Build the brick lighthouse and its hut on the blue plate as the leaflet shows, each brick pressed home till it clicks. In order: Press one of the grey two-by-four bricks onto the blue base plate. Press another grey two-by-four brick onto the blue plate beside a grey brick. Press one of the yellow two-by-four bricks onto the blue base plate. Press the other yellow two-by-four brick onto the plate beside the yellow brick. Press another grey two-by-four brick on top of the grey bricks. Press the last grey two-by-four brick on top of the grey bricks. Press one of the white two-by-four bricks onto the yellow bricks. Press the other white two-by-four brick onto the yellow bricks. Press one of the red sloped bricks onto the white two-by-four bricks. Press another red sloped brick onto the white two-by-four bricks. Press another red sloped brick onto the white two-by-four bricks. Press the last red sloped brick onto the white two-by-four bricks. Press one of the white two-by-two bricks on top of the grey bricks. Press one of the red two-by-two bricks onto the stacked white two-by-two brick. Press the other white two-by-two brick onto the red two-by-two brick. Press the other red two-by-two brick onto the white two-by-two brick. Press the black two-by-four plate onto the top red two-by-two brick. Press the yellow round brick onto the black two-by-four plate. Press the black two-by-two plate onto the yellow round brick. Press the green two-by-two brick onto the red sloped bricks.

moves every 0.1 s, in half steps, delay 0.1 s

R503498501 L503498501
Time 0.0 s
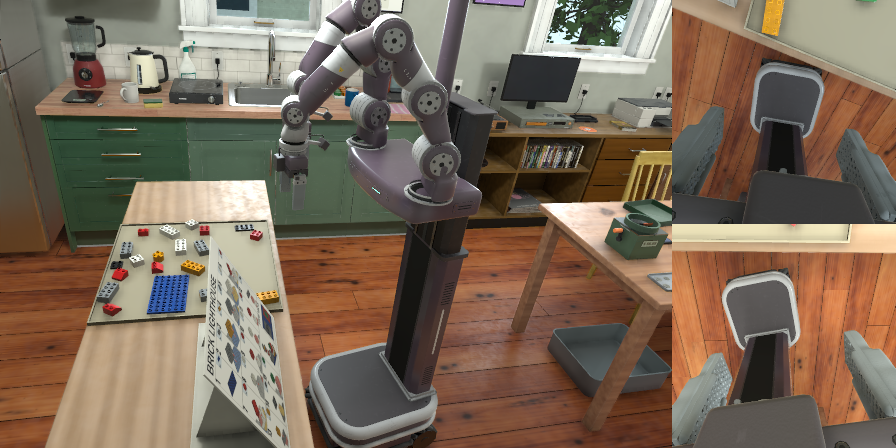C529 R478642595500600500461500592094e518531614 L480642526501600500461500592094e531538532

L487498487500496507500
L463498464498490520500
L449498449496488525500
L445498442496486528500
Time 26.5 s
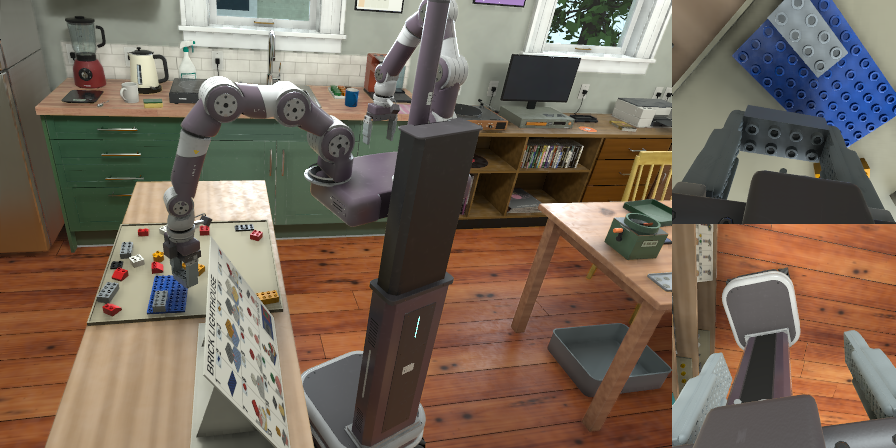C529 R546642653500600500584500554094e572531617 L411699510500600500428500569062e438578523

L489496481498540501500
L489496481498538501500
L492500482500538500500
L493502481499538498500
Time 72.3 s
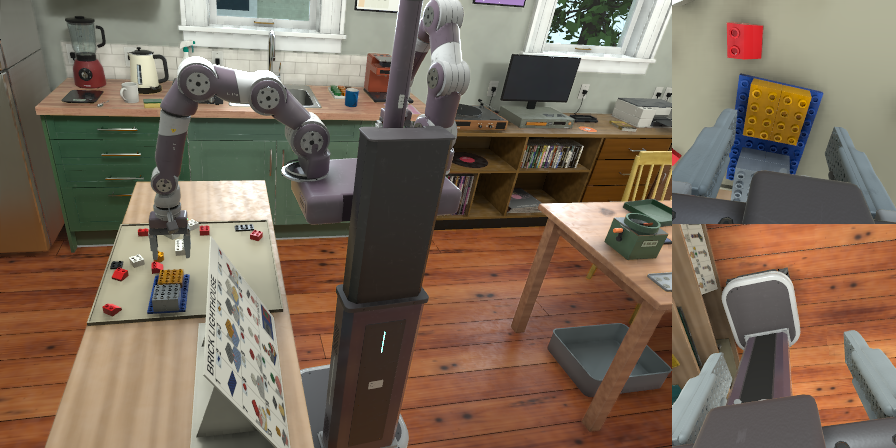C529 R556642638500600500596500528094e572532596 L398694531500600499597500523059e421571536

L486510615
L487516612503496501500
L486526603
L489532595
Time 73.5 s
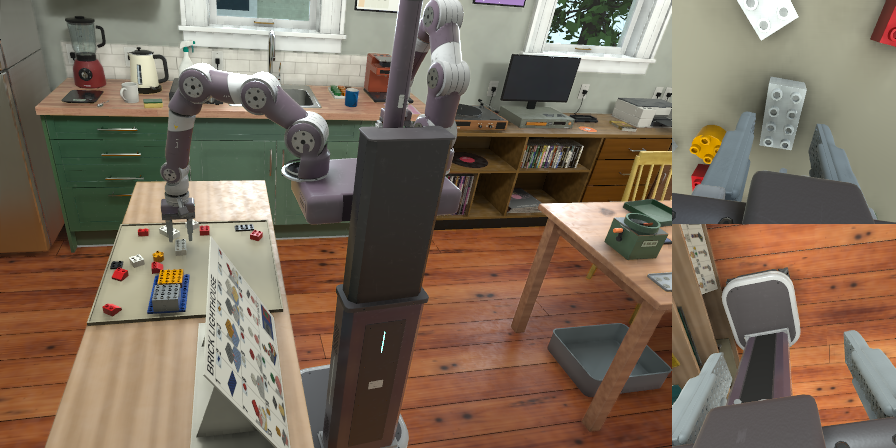C529 R556642638500600500596500528094e572532596 L393704566500600500596500527046e415581564

L501498497
hold
hold
hold
L500508500
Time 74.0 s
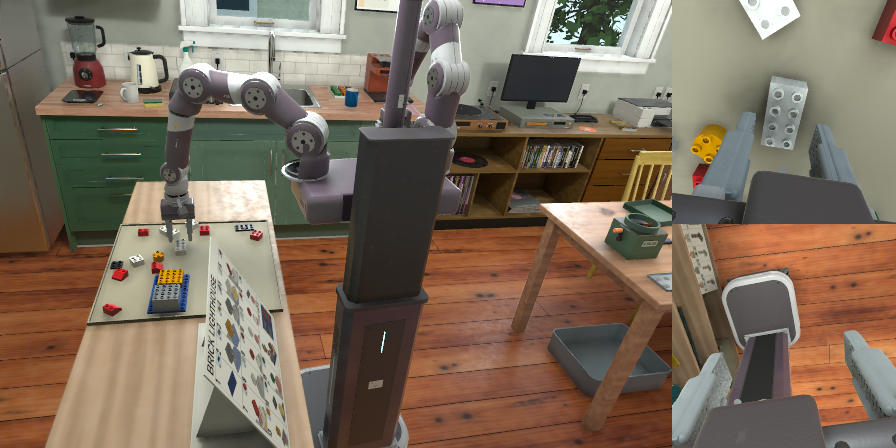C529 R556642638500600500596500528094e572532596 L393704566500600500596500527046e415581564

L500520500
L501526502
L501526502
L503522501
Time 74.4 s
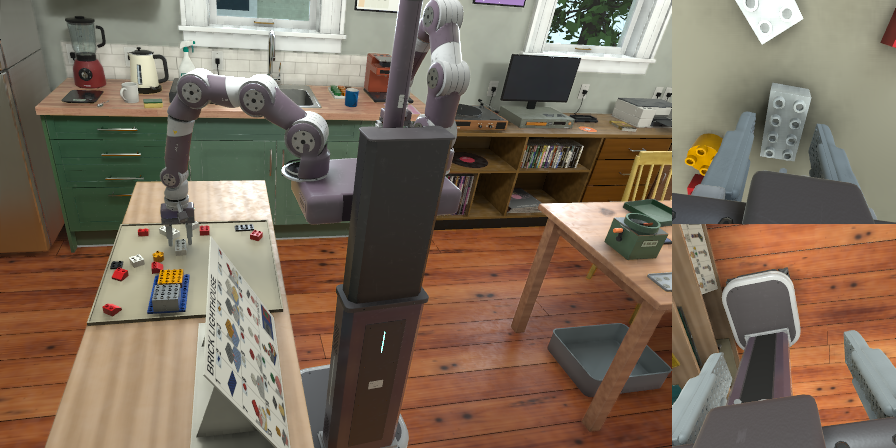C529 R556642638500600500596500528094e572532596 L392709566500600500596500527046e414584564

L502514499
L502506499
hold
hold
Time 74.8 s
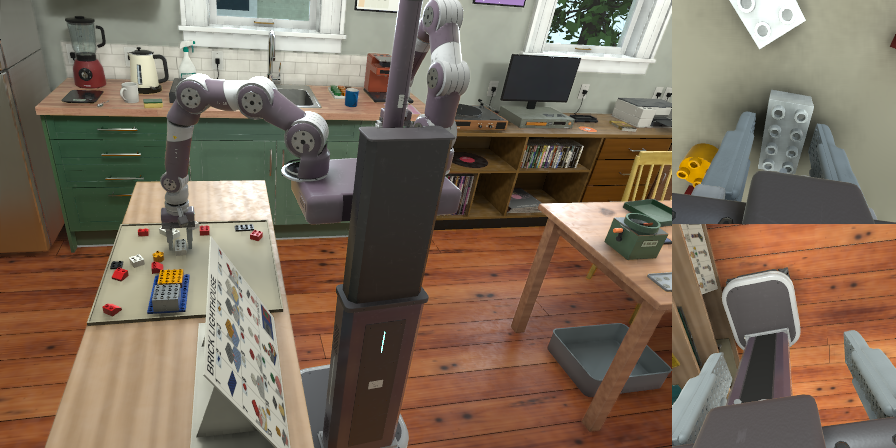C529 R556642638500600500596500528094e572532596 L392712566500600500596500527046e413588564

L502498499500500500460
L502498499500500500460
L502500499500500500460
hold
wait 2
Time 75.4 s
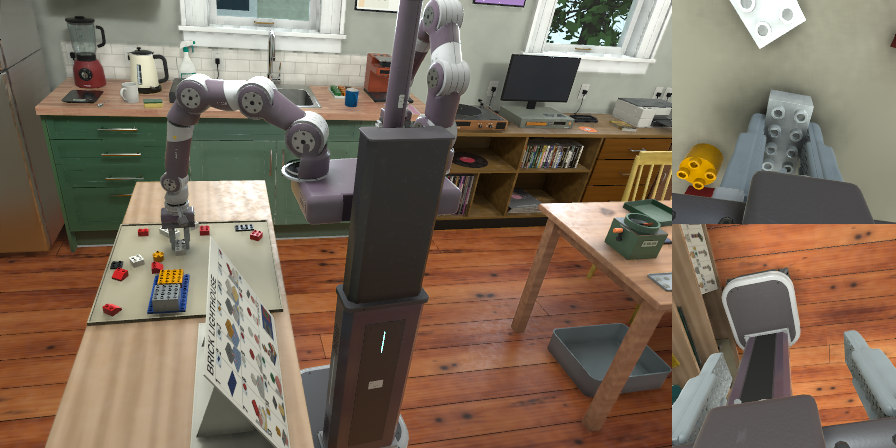C529 R556642638500600500596500528094e572532596 L392712566500600500596500527030e413588564

L502480496501496502500
L505464492500490500500
L506456483500480500500
L505458474500470500500
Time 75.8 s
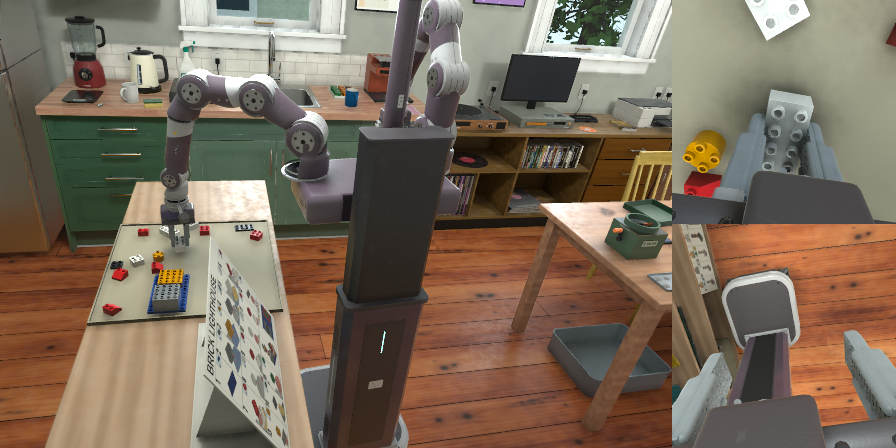C529 R556642638500600500596500528094e572532596 L393707565500600500595500532030e414584563

L507464468500464500500
L506470464500462500500
L505474462500462500500
L506476459500460500500
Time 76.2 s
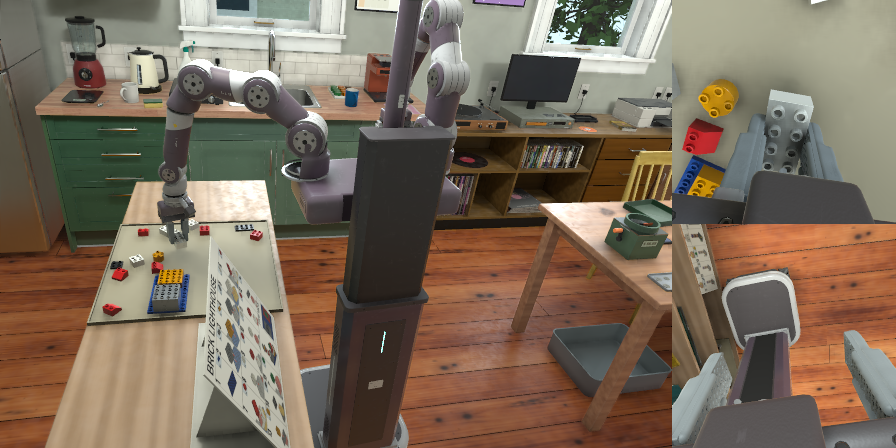C529 R556642638500600500596500528094e572532596 L393700558500600500583500556030e416577558

L508480458500460500500
L508482458500462500500
L507484456499462498500
L507486456499462498500
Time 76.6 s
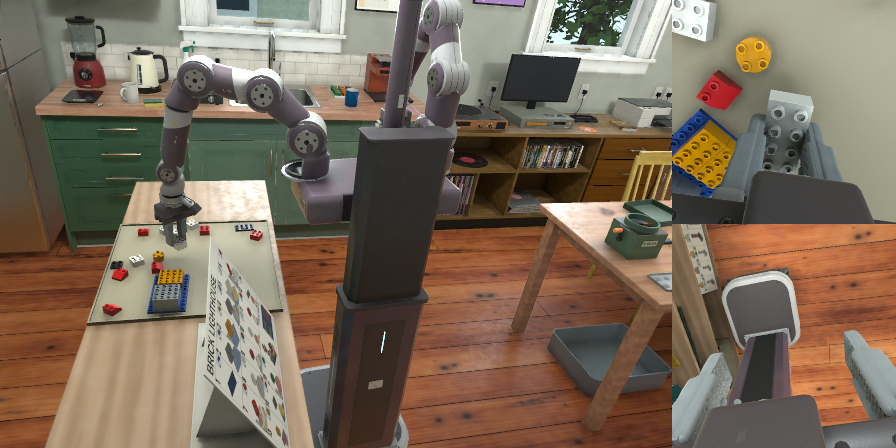C529 R556642638500600500596500528094e572532596 L395696549500600500563500577030e418573552

L507486456500462500500
L507488456500462500500
L508490454500462500500
L508492454500460500500
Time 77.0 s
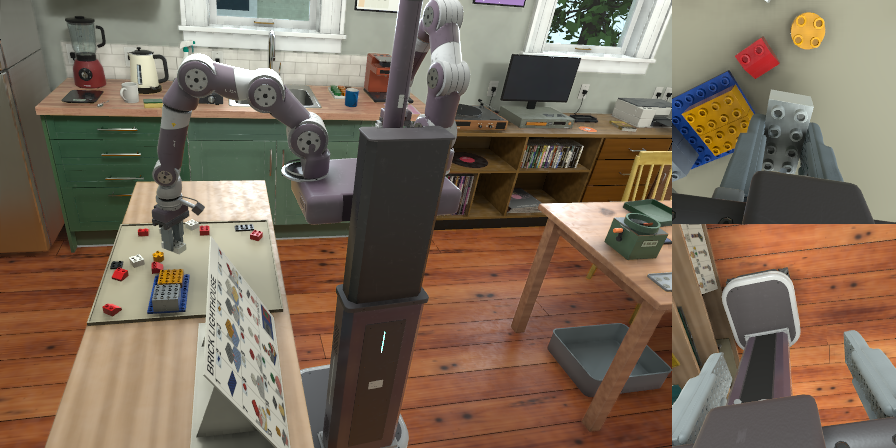C529 R556642638500600500596500528094e572532596 L396694540500600500539500592030e420571545

L509494455498460501500
L507496456498462501500
L507498456500462500500
L506500455500462500500
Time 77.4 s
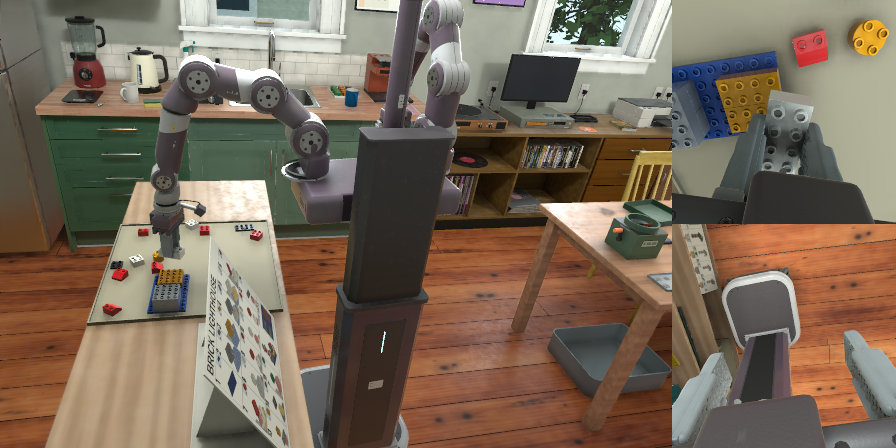C529 R556642638500600500596500528094e572532596 L397693531500600500511500599030e421570538

L507504456500464500500
L507510461500468500500
L508516470500476500500
L504520479498486501500
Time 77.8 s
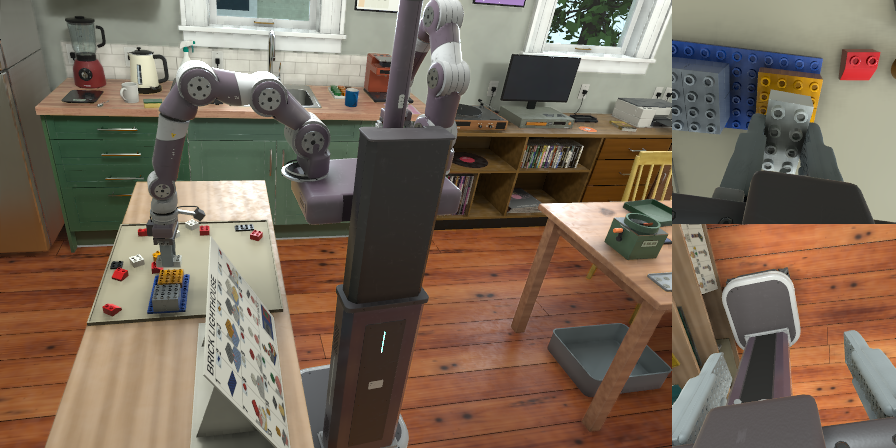C529 R556642638500600500596500528094e572532596 L398695522500600501485499599030e422572531

L503514489
L502504496500498500500
hold
L501496502
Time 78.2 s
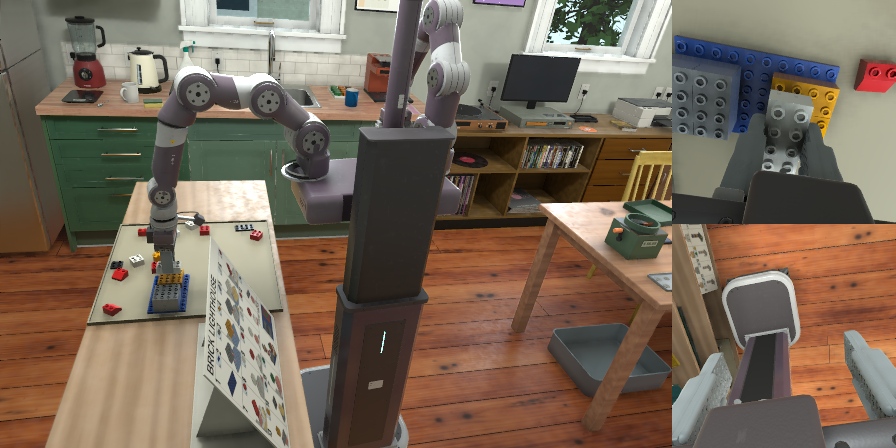C529 R556642638500600500596500528094e572532596 L398698519500600500481500598030e422575529

L501498502
L503510501
L502524499
L500526500498502501500
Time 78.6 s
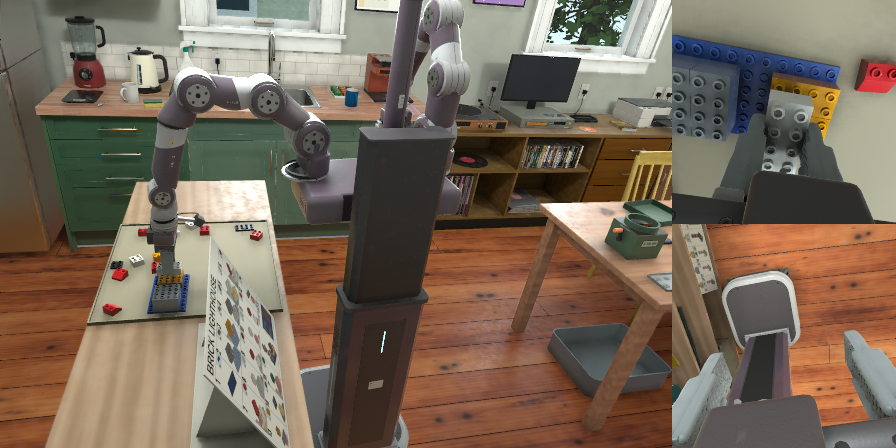C529 R556642638500600500596500528094e572532596 L399699520500600500481500598030e421576529

L500524500
L503516501
L503510501
hold
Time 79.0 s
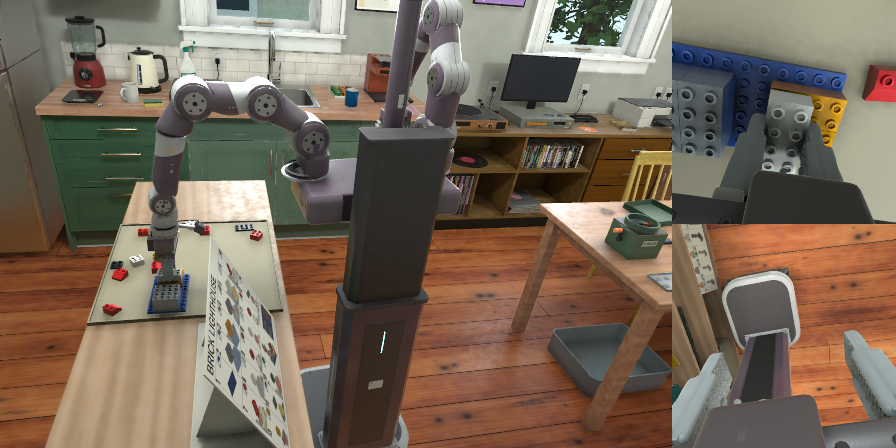C529 R556642638500600500596500528094e572532596 L398704519500600500482500598030e420580528

L501500502
L500500500
L502500499
L502506499
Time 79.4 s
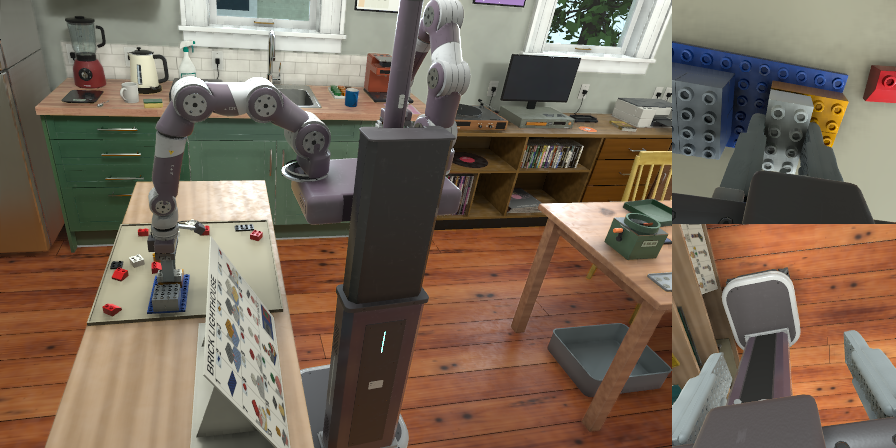C529 R556642638500600500596500528094e572532596 L398705519500600500482500598030e420581528

L501510502500500500500
L501516502
L501522502
L501524502
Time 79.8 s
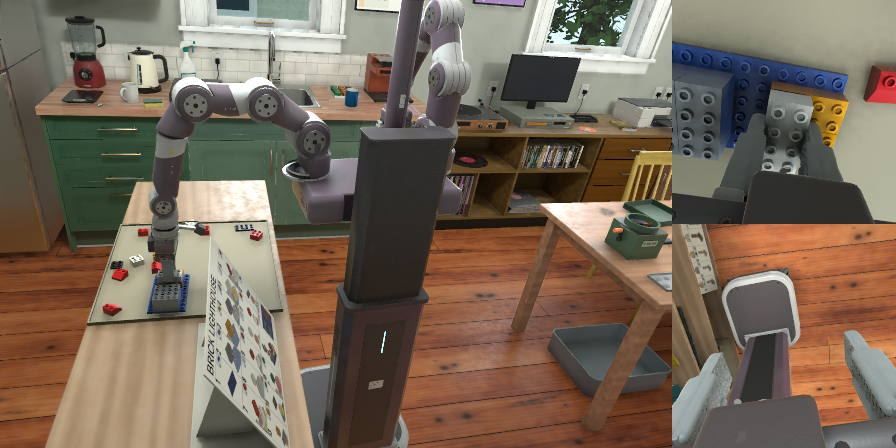C529 R557642638500600500596500528094e572532596 L398705519499600500481500598030e419582528

L501522502
hold
hold
hold
L503510501
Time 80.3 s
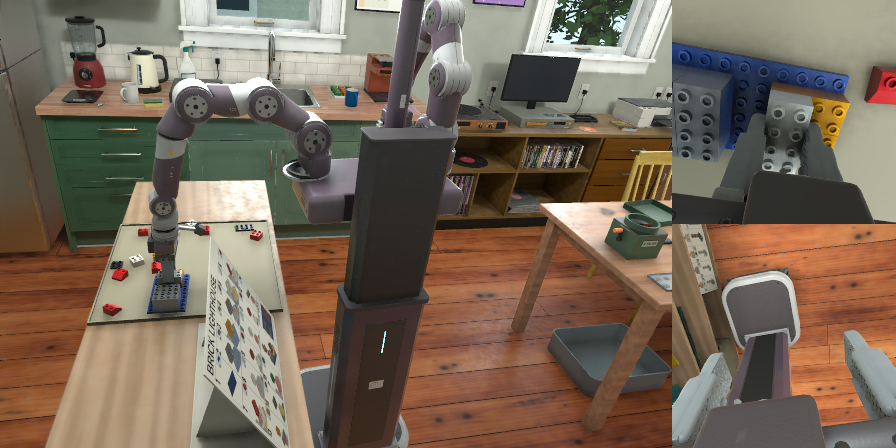C529 R557642638500600500596500528094e572532596 L398706519500600500481500598030e419582528

L503500501500500500514
L503498501
hold
L503496501
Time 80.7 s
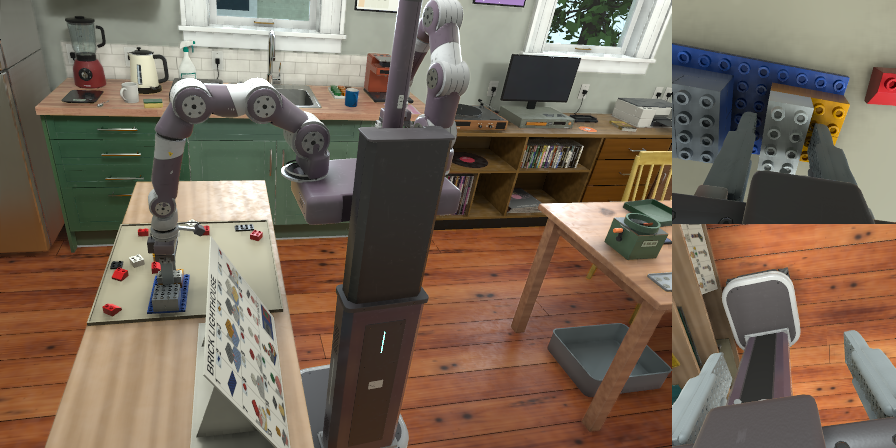C529 R556642638500600500596500528094e572532596 L398706519500600500481500598044e419582528

L503494501
L501480502
L498466508500498500500
L491462536500490500500
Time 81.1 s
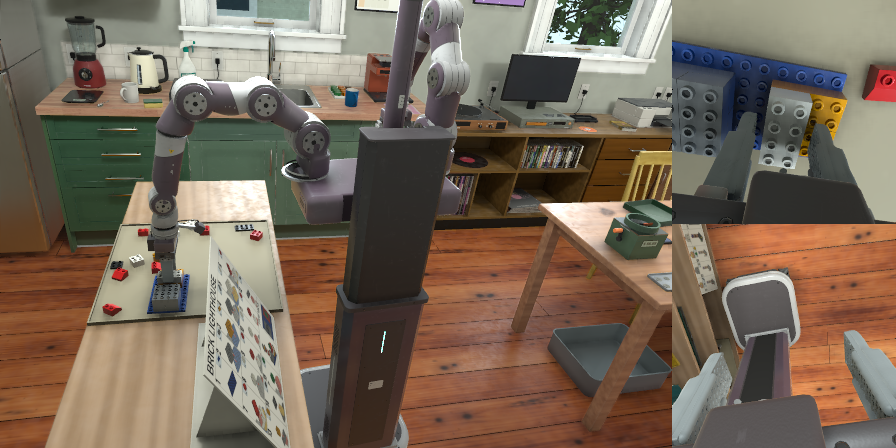C529 R556642638500600500596500528094e572532596 L398703520500600500481500598044e420580528

L485464565500482500500
L477472590500472500500
L471480605502466499534
L468488612503462501500
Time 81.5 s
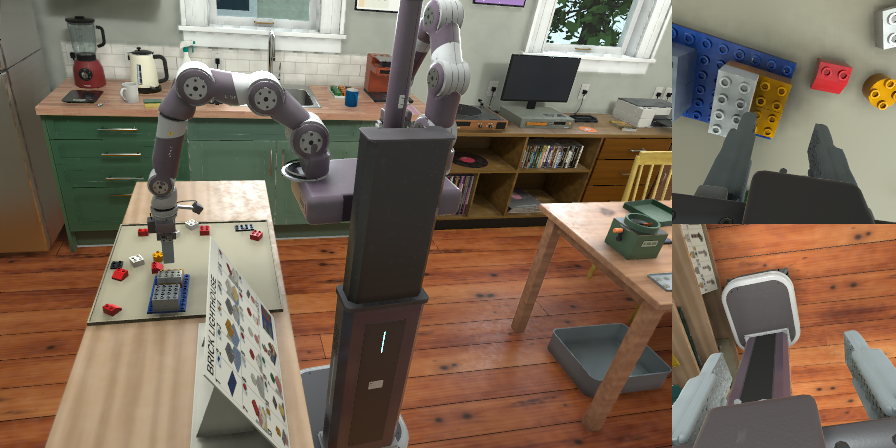C529 R556642638500600500596500528094e572532596 L394697534500600499466501594049e419574538

L468492614503460501500
L468498612503462501500
L469502613503462501500
L469508613503462501500
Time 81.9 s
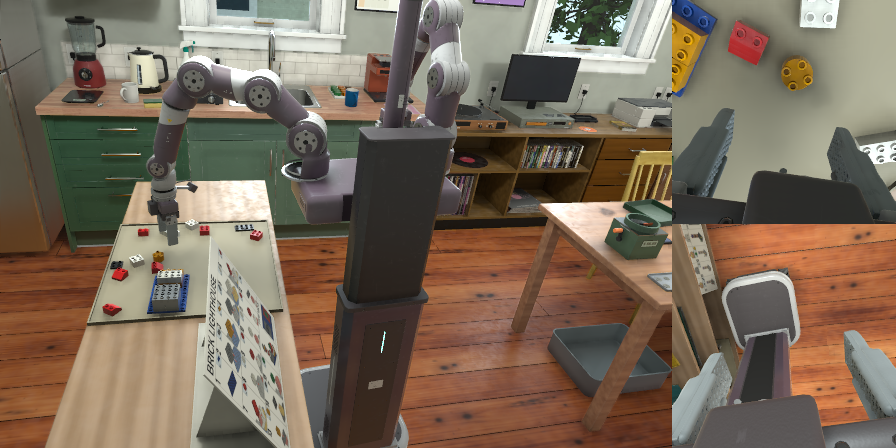C529 R556642638500600500596500528094e572532596 L387696557500600499441500581078e417574555

L468512612503462501500
L471520605502462499500
L473526597501466502500
L482530568501478502500
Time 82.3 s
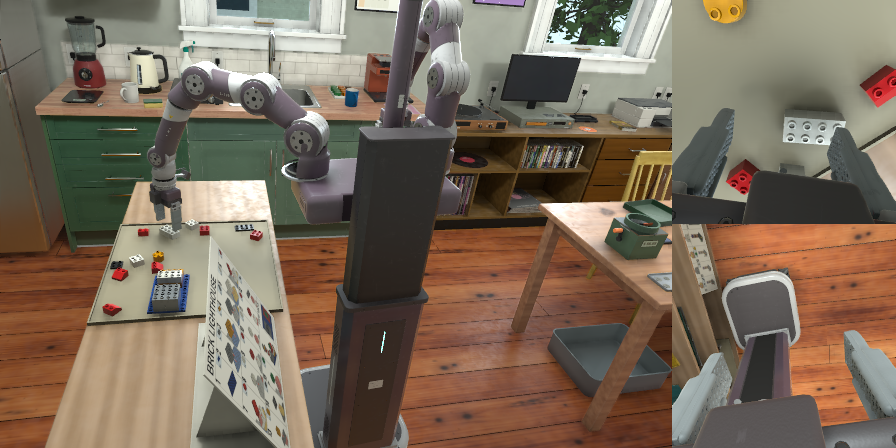C529 R556642638500600500596500528094e572532596 L380699580501600499421501562078e416581571

L490530538503488501500
L497520515
hold
L502498499501500502500
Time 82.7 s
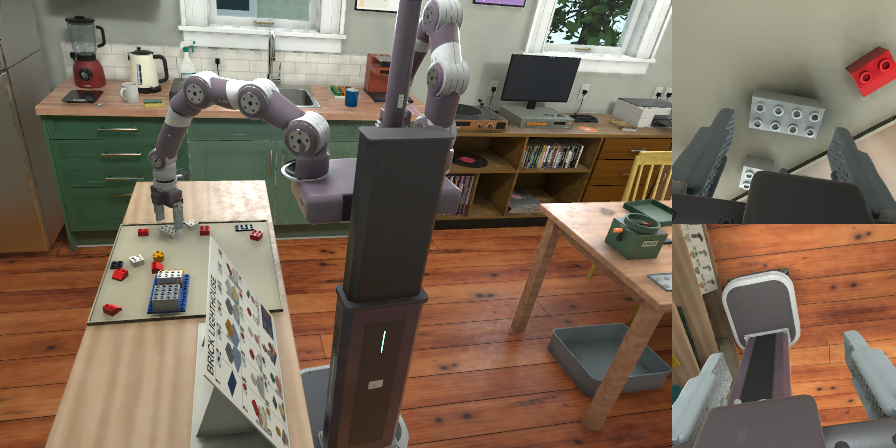C529 R556642638500600500596500528094e572532596 L378704588500600500417501555078e415588577

hold
hold
L499508498
L498520497
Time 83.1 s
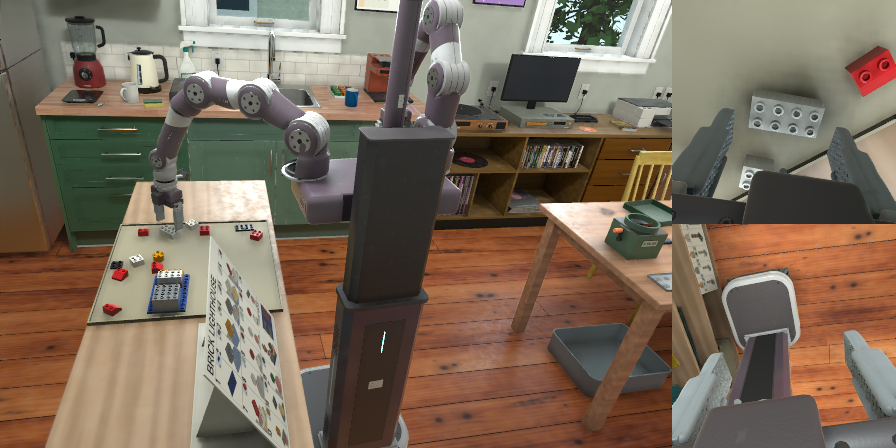C529 R556642638500600500596500528094e572532596 L378704588500600500417500555078e415588577

L498528497
L499526498
L502522499
L503514501
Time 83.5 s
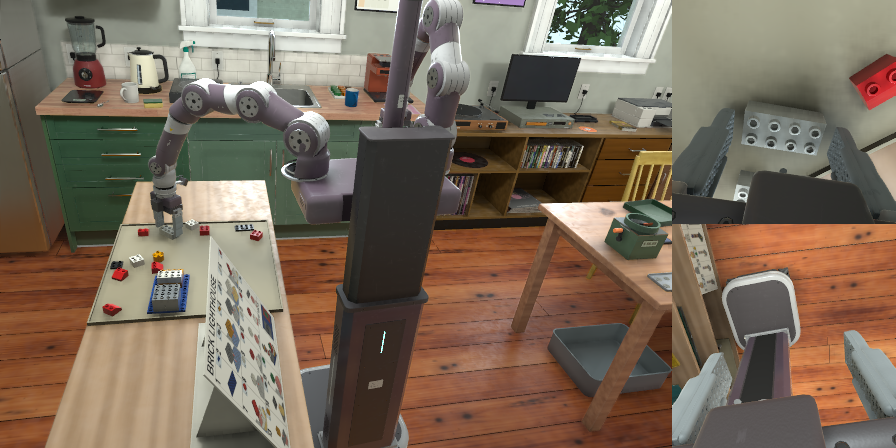C529 R556642638500600500596500528094e572532596 L377710587500600500417500555078e413593577

hold
L502500499
L503498498500500500460
L503498498500500500460
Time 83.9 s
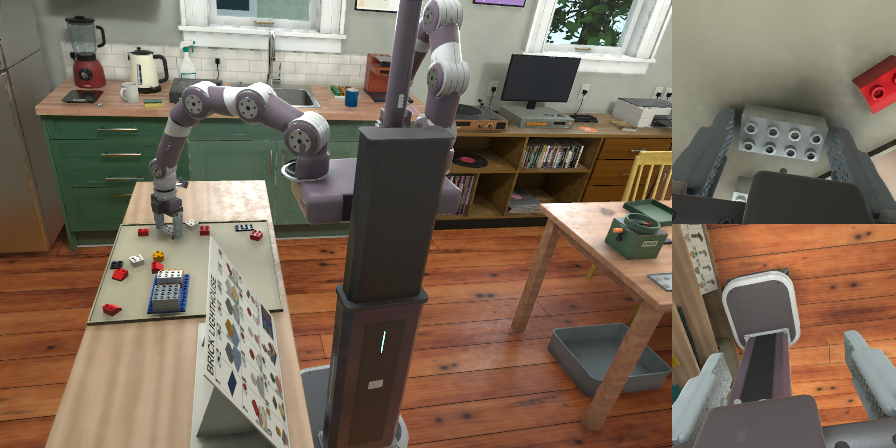C529 R556642638500600500596500528094e572532596 L377712587500600500417500555078e413595577

L502498499500500500460
L502498499500500500490
L502498499500500500490
L502498499500500500490
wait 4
L505484492
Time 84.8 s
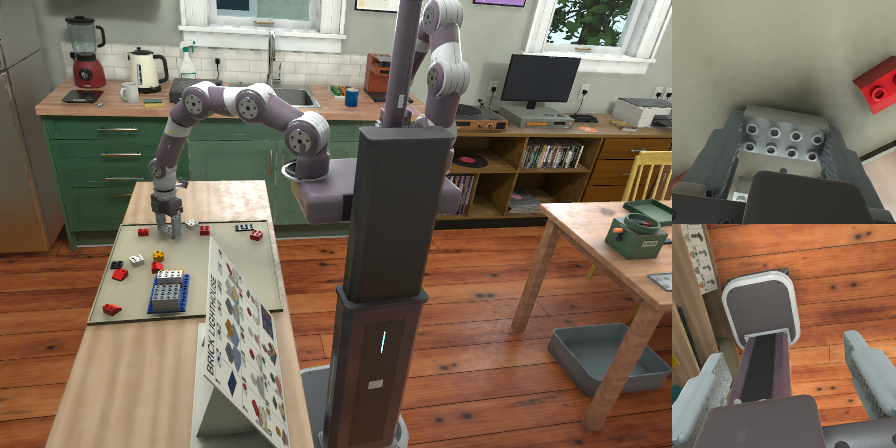C529 R556642638500600500596500528094e572532596 L377712587500600500417500555062e413596577

L507468484501496502500
L513456460500486500500
L524452435500476500500
L529456420500468500500
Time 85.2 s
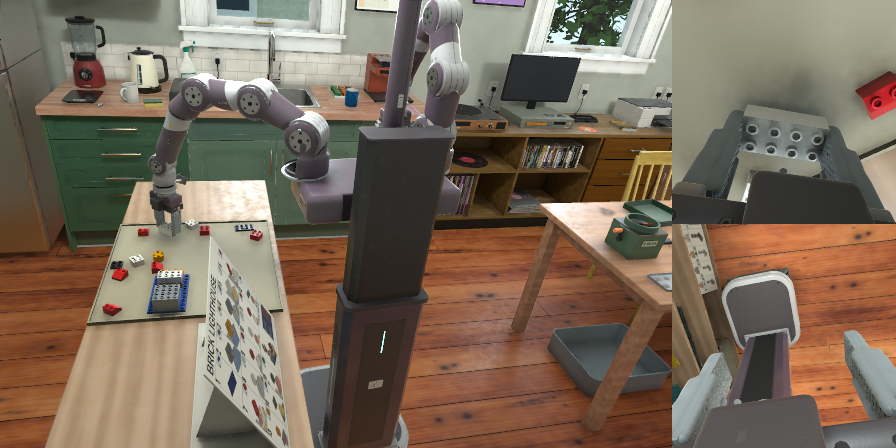C529 R556642638500600500596500528094e572532596 L379706582500600500413500549062e414589574

Re500502500 L532462412499464498500e501450446
L531468410499466498500
L531472407499464498500
L531476407499464498500
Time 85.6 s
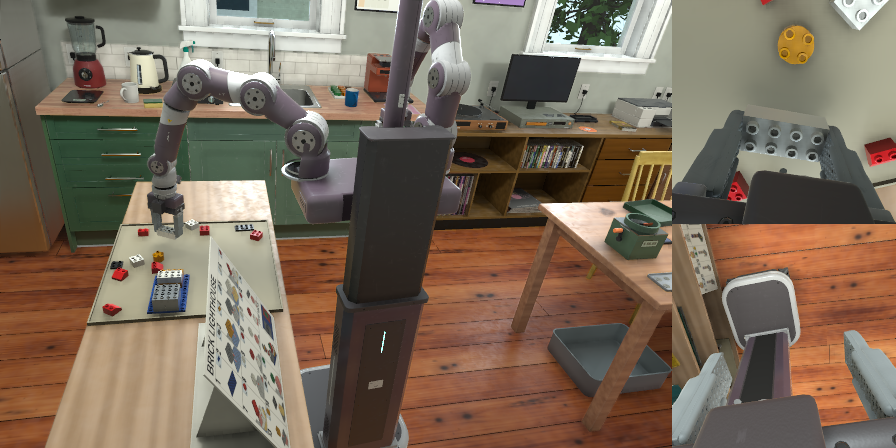C529 R556642638500600500596500528094e572532596 L385698564499600501404499526062e415578563

L532478405500464500500
L534484404500464500500
L534490404497464499500
L530498408497466499500
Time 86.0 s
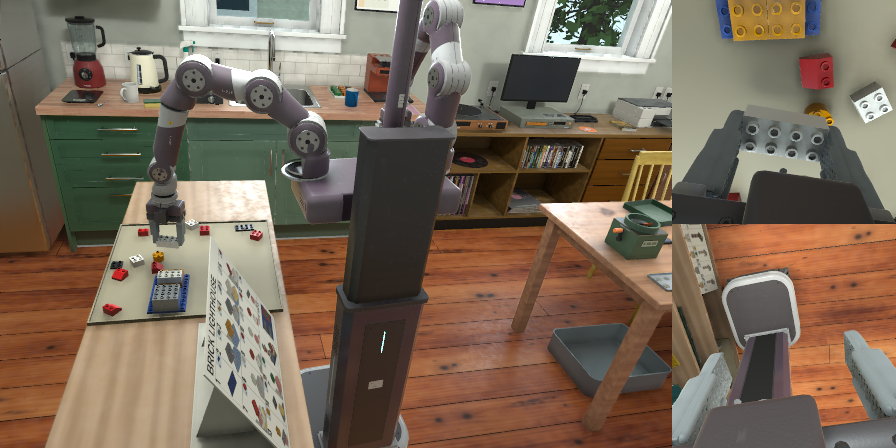C529 R556642638500600500596500528094e572532596 L391694544499600501400499500062e418572549

L528504418499470498500
L521514441499480498500
L512520465498490501500
L505514485498496501500
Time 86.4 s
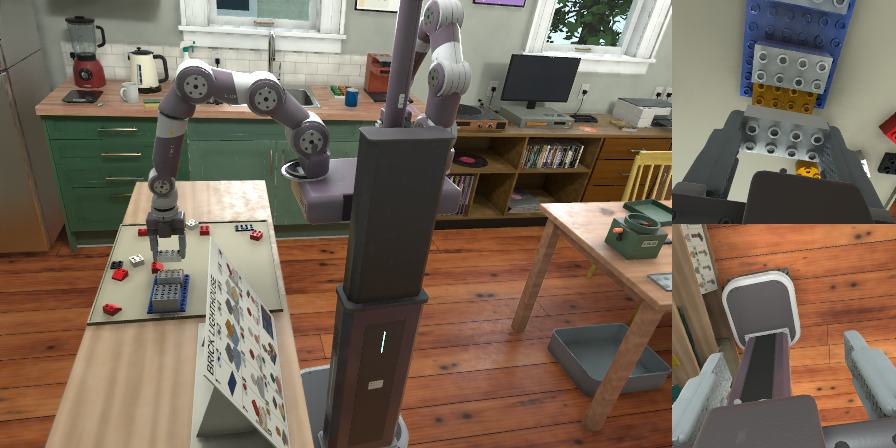C529 R556642638500600500596500528094e572532596 L396696529500600501402500482062e420573537

hold
hold
hold
L503506501
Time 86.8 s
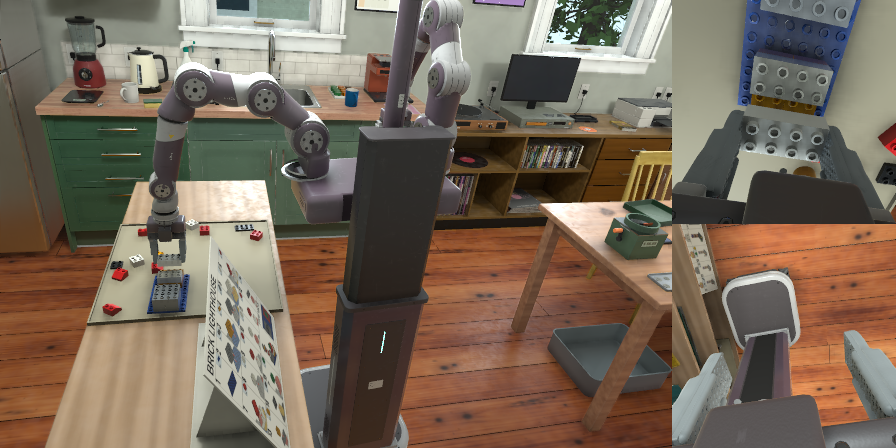C529 R556642638500600500596500528094e572532596 L397698528500600500402500481062e420574535

L503514498
L503520498
L503520498
L503518498
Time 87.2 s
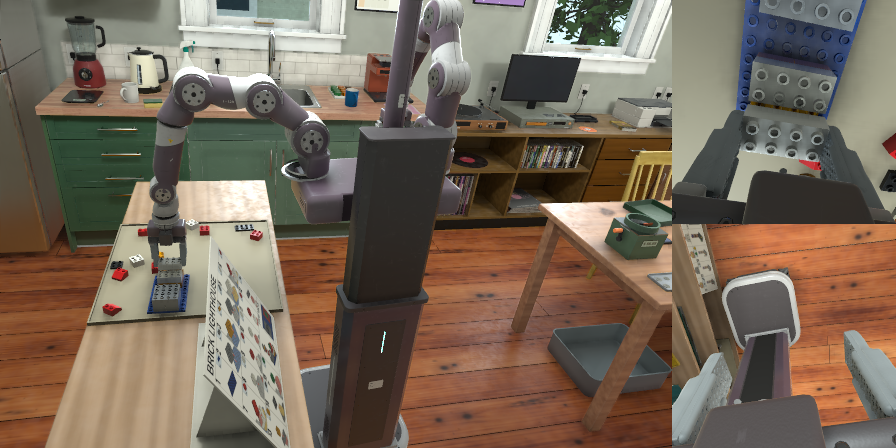C529 R556642638500600500596500528094e572532596 L397701528500600500402500481062e419577535

L502514499
L503510501
L503506501
L500502500
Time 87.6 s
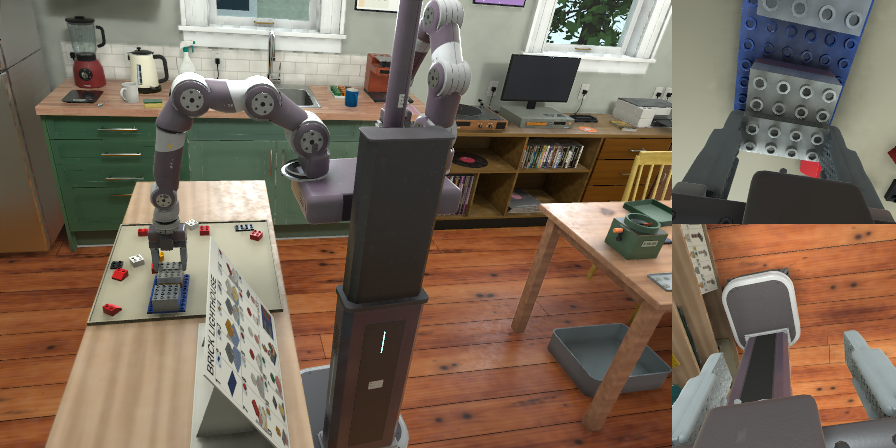C529 R556642638500600500596500528094e572532596 L397704527500600500402500481062e418580534

L499500498
L502500499
L504500500
L504504500
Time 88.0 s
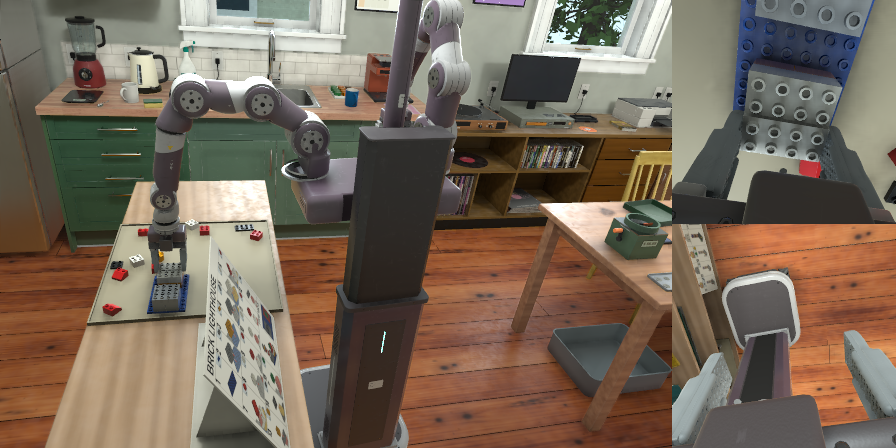C529 R556642638500600500596500528094e572532596 L397705527500600500402500481062e417581534

L503510501
L503516501
L503522501
L503524501
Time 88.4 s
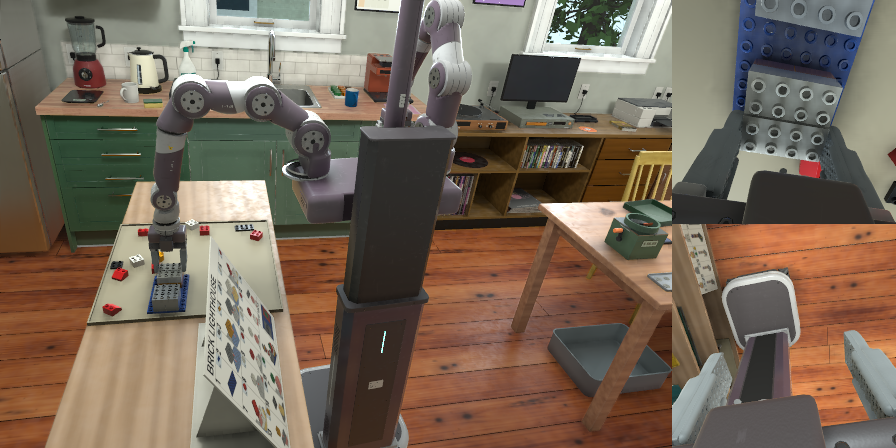C529 R557642638500600500596500528094e572532596 L397705527499600500402499481062e417581534

L503522501
hold
hold
L503510501
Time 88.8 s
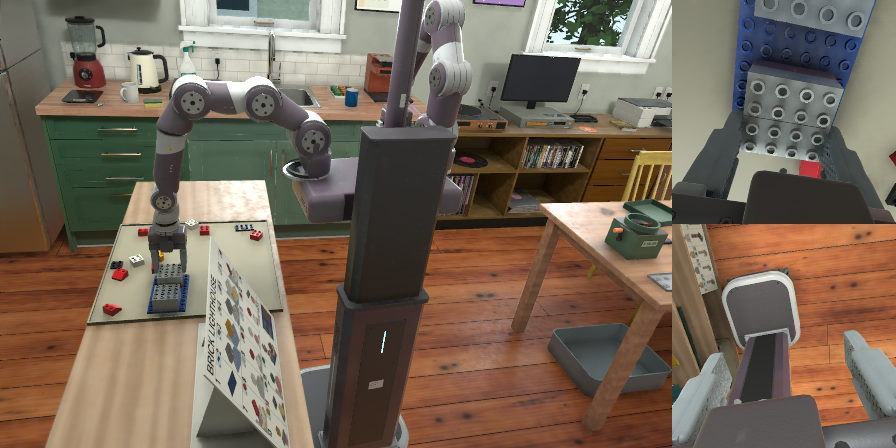C529 R557642638500600500596500528094e572532596 L397706527500600500402500481062e417582534

L503500501500500500514
L503498501
hold
hold
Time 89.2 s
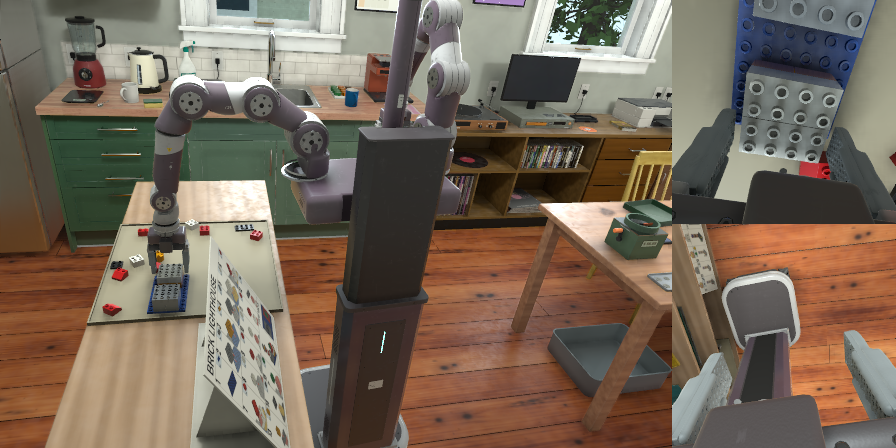C529 R556642638500600500596500528094e572532596 L397706527500600500402500481076e417581534

L504492500
L503480501
L496466500500502500500
L472452500500512500500
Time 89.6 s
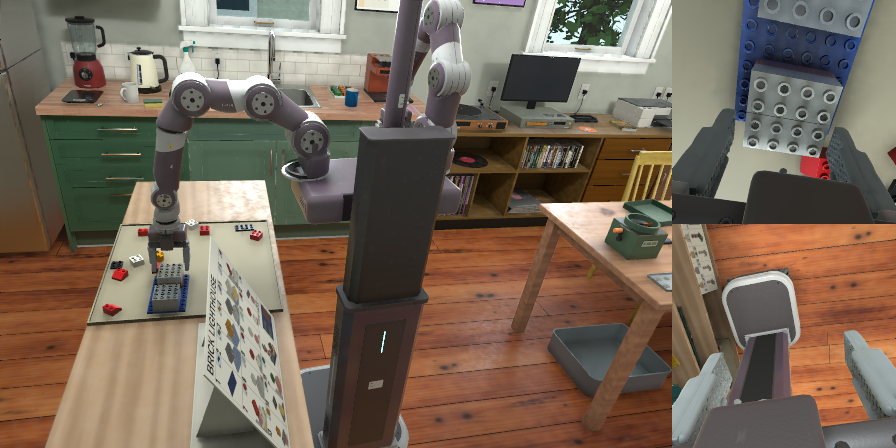C529 R556642638500600500596500528094e572532596 L397703527500600500402500481076e418580534

L446450499500520500500
L423458499500528500500
L411474499500534500500
L404490499500538500500
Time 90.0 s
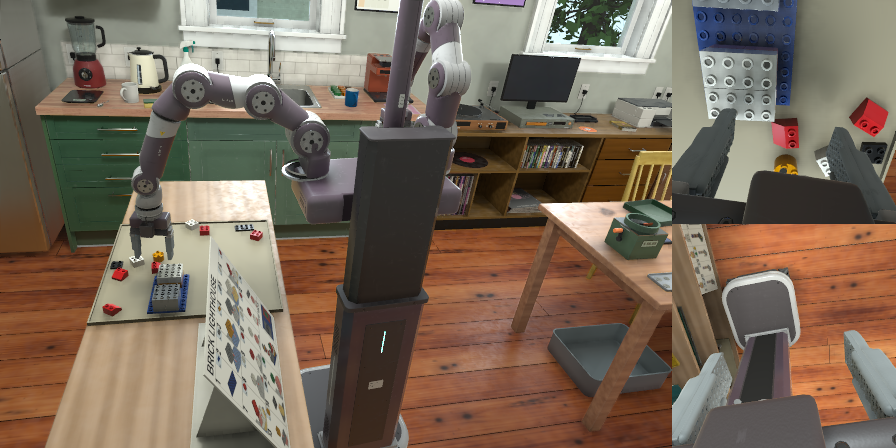C529 R556642638500600500596500528094e572532596 L384694527500600500400500497076e418575536

L404504499500538500470
L417526498500534500500
L432544498501532502500
L458548499499522503500
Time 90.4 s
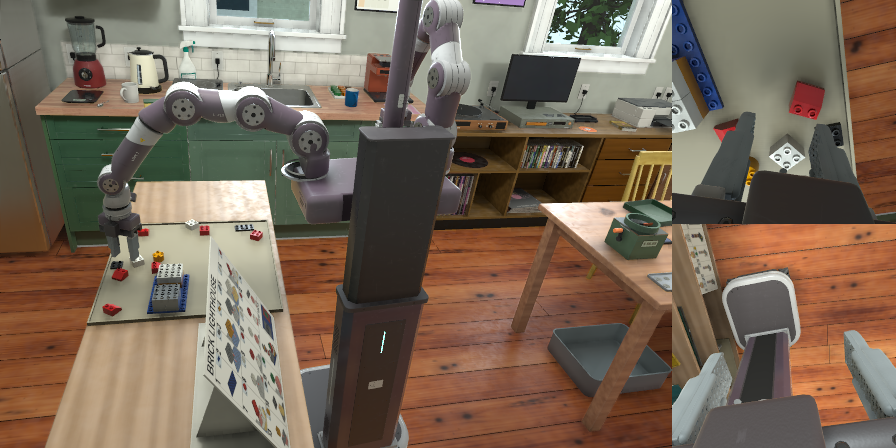C529 R556642638500600500596500528094e572532596 L365697526501600500403501524046e412587537

L481540500499512503500
L496522500
hold
hold
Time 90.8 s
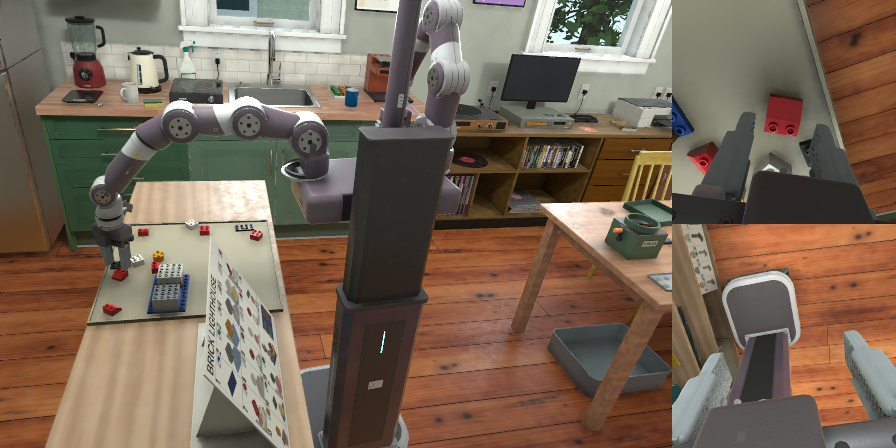C529 R556642638500600500596500528094e572532596 L360704526500600500405500532046e410598538

hold
L502510499
L502520499
L503526501
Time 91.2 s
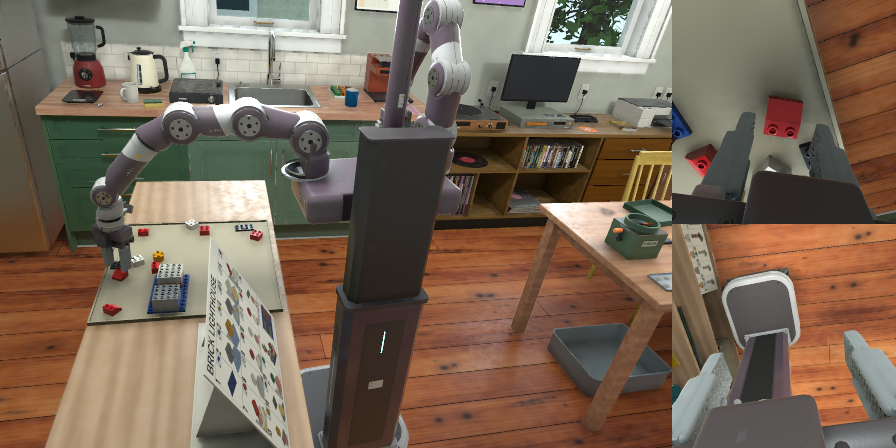C529 R556642638500600500596500528094e572532596 L361706526500600500405500532046e410599538

L503526501
L503522501
L503516501
hold
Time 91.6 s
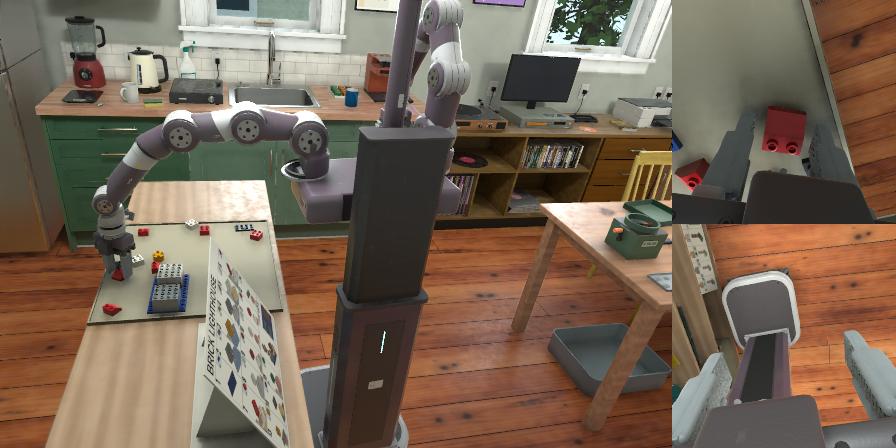C529 R556642638500600500596500528094e572532596 L361711526500600500405500532046e409604538

hold
hold
L502498499500498500460
L502500499500498500460
L503500501500500500460
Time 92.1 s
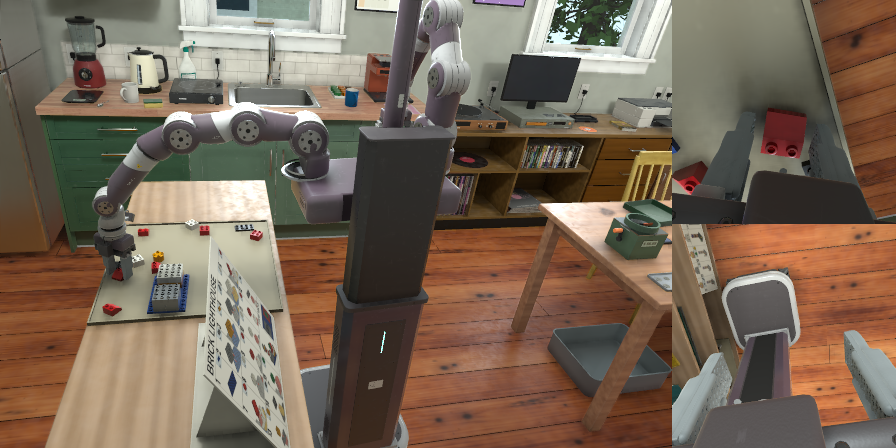C529 R556642638500600500596500528094e572532596 L361712526500600500405500531046e409606538

L503500501500500500490
L503500501500500500490
L503500501500500500490
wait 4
L504482500
L509464499500496500500
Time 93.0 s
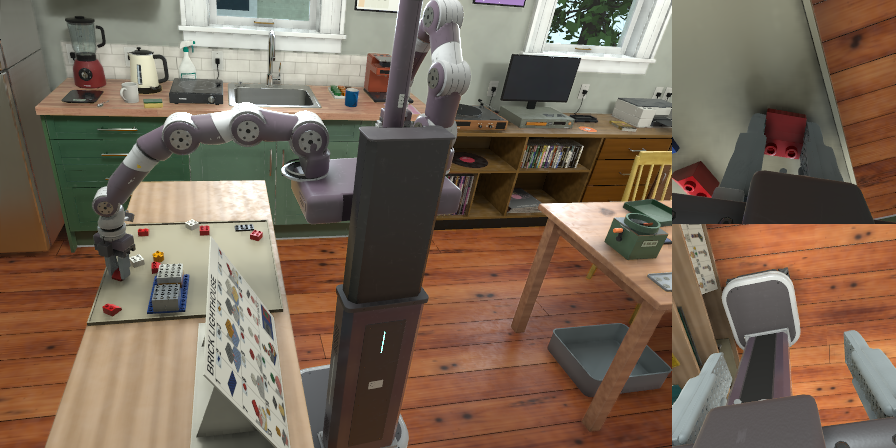C529 R556642638500600500596500528094e572532596 L361712526500600500405500531030e409606538

L523442496500486500500
L543432491500476500500
L561430485500470500500
L574440484500466500500
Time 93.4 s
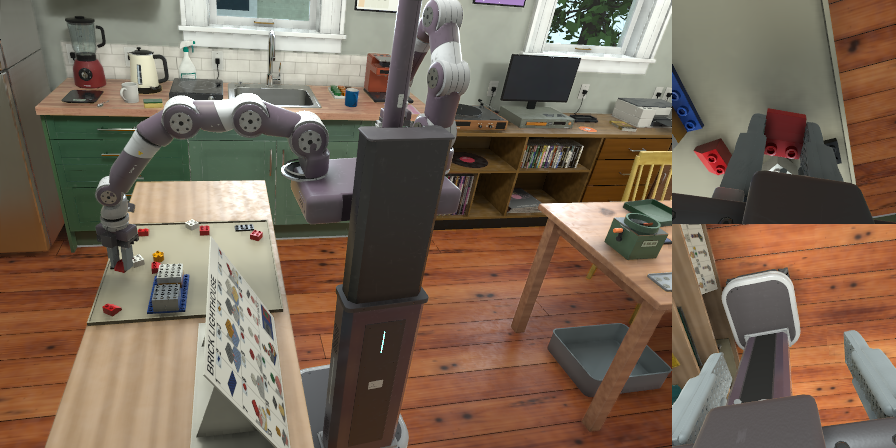C529 R556642638500600500596500528094e572532596 L365702525499600500402499522030e411592537

L584450481501464497500
L590462479501464497500
L588476480501466497500
L580490483499470498500
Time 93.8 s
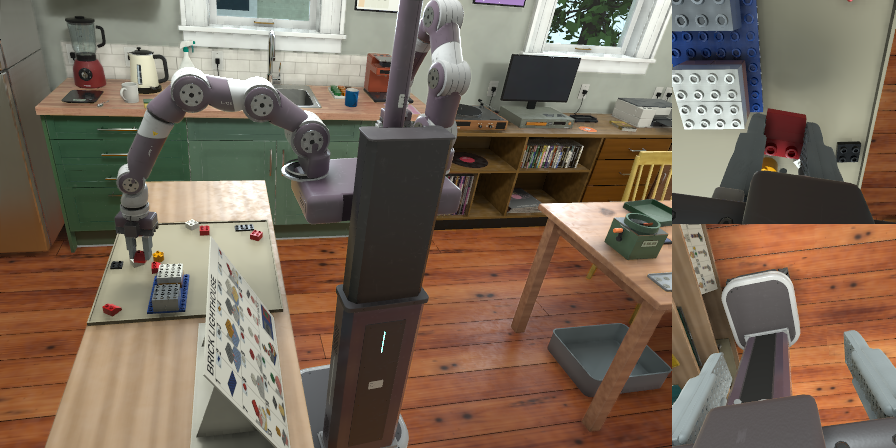C529 R556642638500600500596500528094e572532596 L382692521499600500400499497030e419575533

L559506486499480498500
L534516491500490500500
L515514498
hold
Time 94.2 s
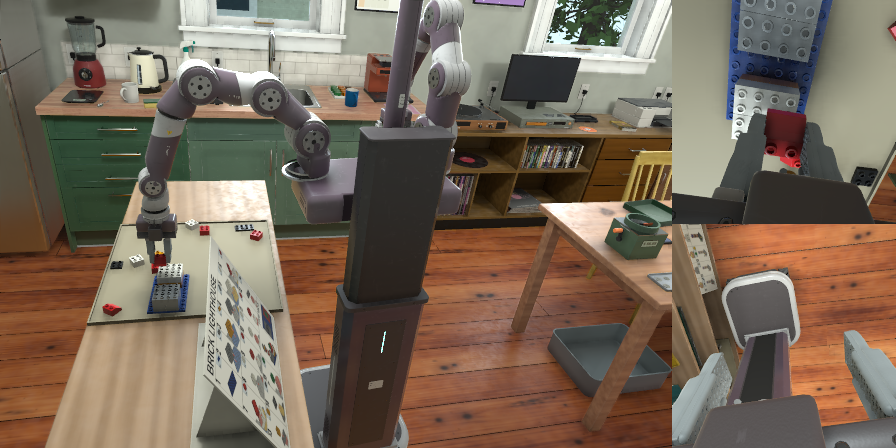C529 R556642638500600500596500528094e572532596 L394692519500600500402500481030e423572530

hold
hold
hold
hold
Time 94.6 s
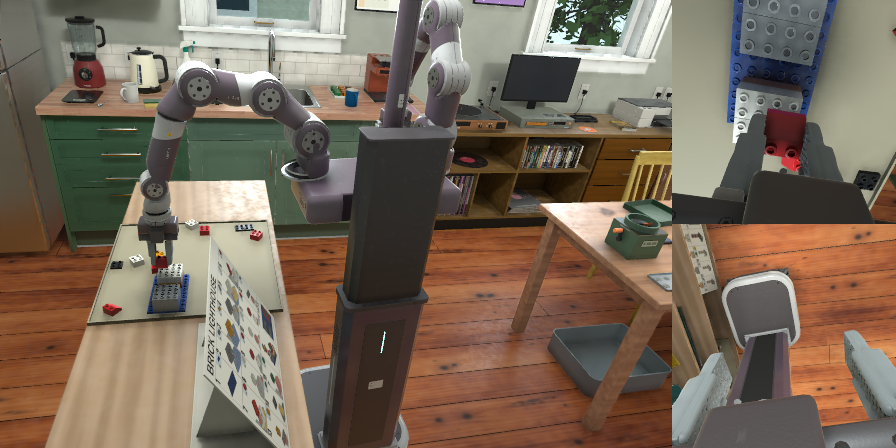C529 R556642638500600500596500528094e572532596 L395693519500600500402499481030e422572530

L500512500
L500524500500498500500
L500526500
L503522501
